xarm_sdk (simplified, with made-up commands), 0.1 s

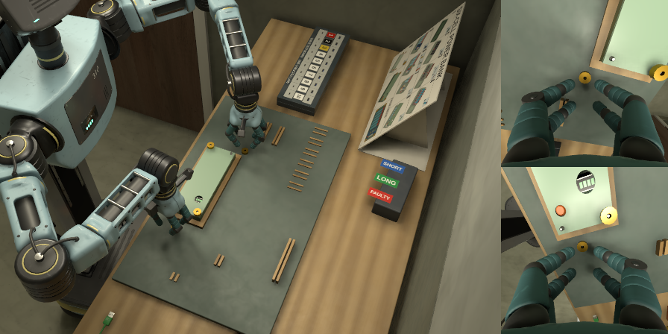R 354 -167 65, 0 0 -100, 92 -39 0, 25, tips 18 -21 131, 19 21 131, -19 21 131, -19 -21 131. L 465 143 53, 0 0 -100, -99 -10 0, 26, tips 18 21 131, 19 -21 131, -19 -21 131, -19 21 131. Base. Camera 716 -782 1199, -15 58 -80, 97 25 0
right.set_servo_cartesian([354.2, -167.3, 64.9, -179.9, 0.0, 66.7])
right.set_gripper_position(193)
right.move_thumb(18.2, -20.8, 131.2)
right.move_index(18.6, 20.7, 131.0)
right.move_middle(-18.6, 21.1, 131.0)
right.move_ring(-18.6, -20.9, 130.9)
left.set_servo_cartesian([464.6, 142.9, 53.1, -180.0, 0.0, -84.1])
left.set_gripper_position(199)
left.move_thumb(18.4, 21.5, 131.0)
left.move_index(18.6, -20.9, 131.1)
left.move_middle(-18.6, -20.6, 130.7)
left.move_ring(-18.6, 20.6, 130.9)
base.move(0.0, 0.0, 0.0)

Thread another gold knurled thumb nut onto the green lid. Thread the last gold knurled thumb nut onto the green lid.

right.set_servo_cartesian([356.2, -172.4, 57.7, -179.9, 0.0, 89.4])
right.move_thumb(18.2, -20.6, 130.7)
right.move_index(18.6, 20.7, 130.6)
right.move_middle(-18.6, 21.1, 130.9)
right.move_ring(-18.6, -20.7, 130.9)
left.set_servo_cartesian([464.5, 142.9, 52.9, -180.0, 0.0, -84.1])
left.set_gripper_position(198)
left.move_thumb(18.4, 21.3, 131.0)
left.move_index(18.6, -20.7, 131.0)
left.move_middle(-18.6, -20.4, 130.6)
left.move_ring(-18.6, 20.6, 130.8)
